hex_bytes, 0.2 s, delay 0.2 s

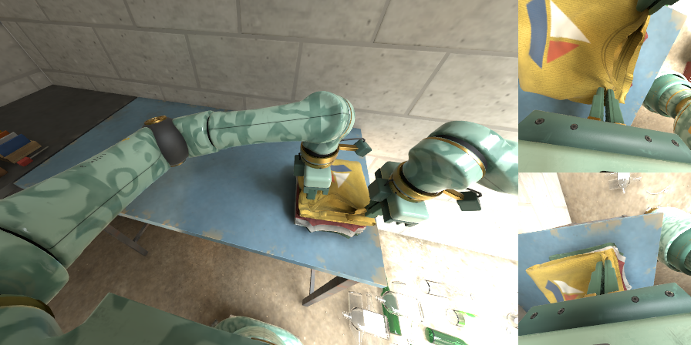R 260 377 208, -1 99 14, -18 14 -97, 3. L 129 374 257, 11 99 -1, -17 0 -99, 6. Base. Camera 1299, 0 76 65, 100 0 0

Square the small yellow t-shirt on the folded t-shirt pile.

8088267FD800800800FFF7FF813803800800800EF1800800800
